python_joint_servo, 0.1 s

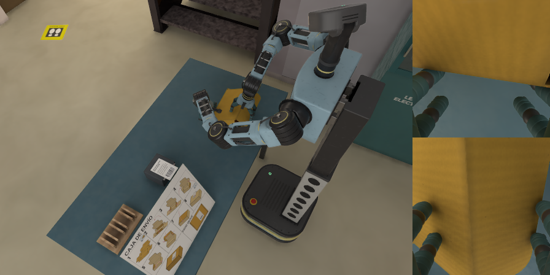R joints 74 22 -105 113 57 -77 -90, 358 -17 926, 17 2 -99, -98 -14 -17, 99, tips 18 -55 133, 19 60 132, -19 61 132, -19 -51 134. L joints 53 16 -74 59 70 -62 -44, 530 35 845, 4 -31 -95, -12 94 -32, 69, tips 19 43 131, 19 -43 132, -19 -43 131, -19 42 131. Torso joints 817. Base. Camera -34 831 2121, 32 -43 -84, -83 -55 -4
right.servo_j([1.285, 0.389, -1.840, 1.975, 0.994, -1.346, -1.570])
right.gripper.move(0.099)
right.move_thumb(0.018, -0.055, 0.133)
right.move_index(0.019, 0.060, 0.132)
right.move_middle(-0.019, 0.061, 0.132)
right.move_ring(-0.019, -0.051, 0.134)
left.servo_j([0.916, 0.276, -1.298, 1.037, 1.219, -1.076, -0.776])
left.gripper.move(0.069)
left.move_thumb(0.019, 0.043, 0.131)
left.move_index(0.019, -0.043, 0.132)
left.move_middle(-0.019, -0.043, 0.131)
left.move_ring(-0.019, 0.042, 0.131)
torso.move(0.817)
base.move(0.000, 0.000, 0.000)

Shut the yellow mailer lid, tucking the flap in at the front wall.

right.servo_j([1.278, 0.387, -1.879, 1.988, 0.857, -1.331, -1.509])
right.gripper.move(0.082)
right.move_index(0.019, 0.051, 0.134)
right.move_middle(-0.019, 0.051, 0.134)
right.move_ring(-0.019, -0.050, 0.134)
left.servo_j([0.916, 0.276, -1.302, 1.042, 1.215, -1.079, -0.770])
left.gripper.move(0.071)
left.move_index(0.019, -0.045, 0.131)
left.move_ring(-0.019, 0.043, 0.131)
